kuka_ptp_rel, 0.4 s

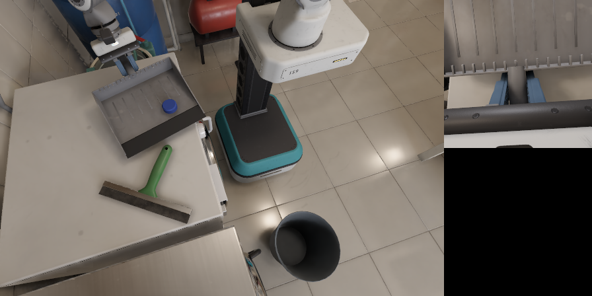R joints 100 40 103 24 49 -132, 39 -512 915, 33 10 -94, 25 -97 -1, 22. Torso joints 546. Camera 577 -385 1436, -40 10 -91, 29 96 -2

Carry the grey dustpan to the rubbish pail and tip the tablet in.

PTP_REL {A1 -7.45, A2 -11.38, A3 14.25, A4 2.81, A5 -2.53, A6 4.10}
GRIP(0.0)
